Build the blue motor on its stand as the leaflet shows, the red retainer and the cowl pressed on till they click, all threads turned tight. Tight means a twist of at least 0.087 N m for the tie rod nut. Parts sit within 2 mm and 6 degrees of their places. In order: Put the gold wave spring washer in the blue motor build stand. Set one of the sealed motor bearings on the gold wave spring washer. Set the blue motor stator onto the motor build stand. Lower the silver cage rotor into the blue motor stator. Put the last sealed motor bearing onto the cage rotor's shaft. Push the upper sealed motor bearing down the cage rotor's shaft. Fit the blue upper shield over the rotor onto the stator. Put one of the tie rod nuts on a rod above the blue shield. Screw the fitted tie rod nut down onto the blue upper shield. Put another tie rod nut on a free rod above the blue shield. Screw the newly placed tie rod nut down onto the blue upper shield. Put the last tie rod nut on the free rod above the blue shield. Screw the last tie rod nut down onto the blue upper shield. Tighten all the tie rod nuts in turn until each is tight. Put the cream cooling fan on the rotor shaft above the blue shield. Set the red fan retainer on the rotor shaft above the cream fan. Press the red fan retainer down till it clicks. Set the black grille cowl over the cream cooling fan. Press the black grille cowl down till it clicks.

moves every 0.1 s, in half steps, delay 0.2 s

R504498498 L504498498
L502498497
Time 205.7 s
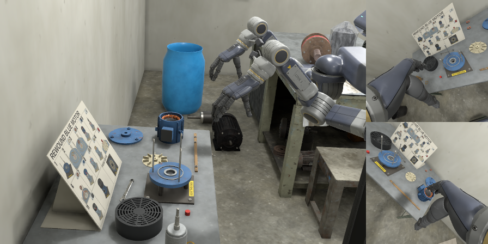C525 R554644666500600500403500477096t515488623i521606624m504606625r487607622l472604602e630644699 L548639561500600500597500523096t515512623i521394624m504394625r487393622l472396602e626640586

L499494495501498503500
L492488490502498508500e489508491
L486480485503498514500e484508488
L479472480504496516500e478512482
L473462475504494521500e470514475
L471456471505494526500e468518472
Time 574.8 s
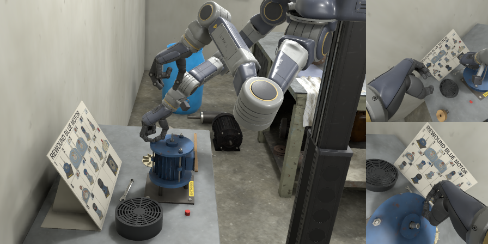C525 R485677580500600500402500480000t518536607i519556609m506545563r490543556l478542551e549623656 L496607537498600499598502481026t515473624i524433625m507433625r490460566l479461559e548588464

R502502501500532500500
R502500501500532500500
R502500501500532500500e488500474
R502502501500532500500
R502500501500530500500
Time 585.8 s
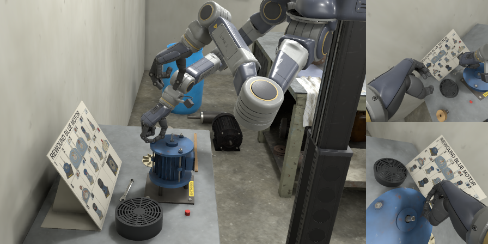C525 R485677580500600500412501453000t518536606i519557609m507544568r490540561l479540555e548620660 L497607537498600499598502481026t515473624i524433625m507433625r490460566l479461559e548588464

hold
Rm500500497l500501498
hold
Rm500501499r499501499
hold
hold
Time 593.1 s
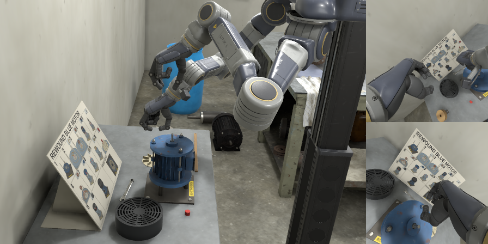C525 R487664575500600500401501486009t517530606i518564608m506543574r490541566l478539560e547625649 L496607537498600499598502481026t515473624i524433625m507433625r490460566l479461559e548588464

R517486480498444499500e485476528
R520486479500444500500e481476524
R524490479500444500500e480474521
R526492480498444499500e480472518
R529496482498444499500e479472515
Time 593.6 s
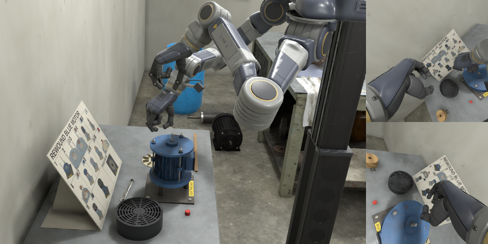C525 R491660569501600501422501437009t517530606i518564608m506543574r490541566l478539560e543619656 L496607537498600499598502481026t515473624i524433625m507433625r490460566l479461559e548588464

R533498485500444500500e479472511
R535504488500444500500e481476508
R534508490498444499500e485480502
R534514494498444499500e487486499
R533520499499444502500e490492494
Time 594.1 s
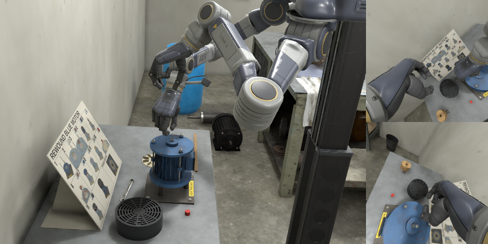C525 R499660564501600501465501406009t517530606i518564608m506543574r490541566l478539560e538612660 L496607537498600499598502481026t515473624i524433625m507433625r490460566l479461559e548588464

R531526502499444502500
R527530505500444500500
R524534507500448500500
R516534508500452500500
R511530504500464500500
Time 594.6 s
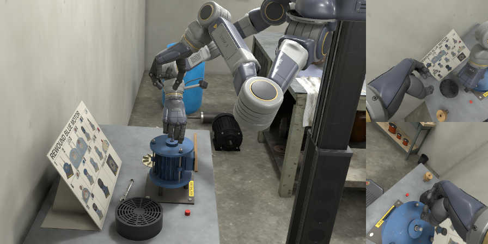C525 R506666564500600501512501401009t517530606i518564608m506543574r490541566l478539560e535610658 L496607537498600499598502481026t515473624i524433625m507433625r490460566l479461559e548588464

R505524503500476500500
R503518502500488500500
R503512502
hold
hold
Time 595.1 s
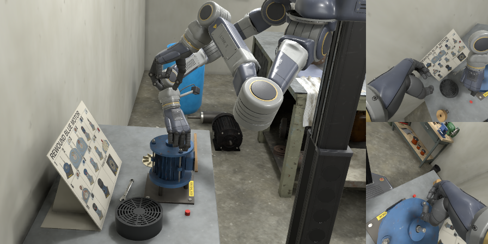C525 R509674565500600501541500409009t517530606i518564608m506543574r490541566l478539560e534611652 L496607537498600499598502481026t515473624i524433625m507433625r490460566l479461559e548588464

hold
R500504500t500501501i500499500
R500510500
R500512500497500501500t500501500e499500497
R500510500
hold
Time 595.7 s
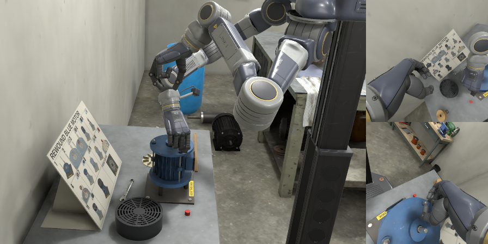C525 R508676565500600501540501408008t517530607i518564608m506543574r490541566l478539560e534612652 L496607537498600499598502481026t515473624i524433625m507433625r490460566l479461559e548588464

hold
hold
R503502502502502501500t500499500
hold
R503502502
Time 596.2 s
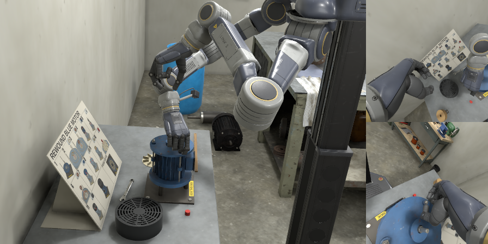C525 R508677565500600500540500409008t517531606i518564608m506543574r490541566l478539560e534612652 L497607537498600499598502481026t515473624i524433625m507433625r490460566l479461559e548588464

hold
hold
Rt500504501i500495500
hold
Ri500495500
Rt501502500i501494500
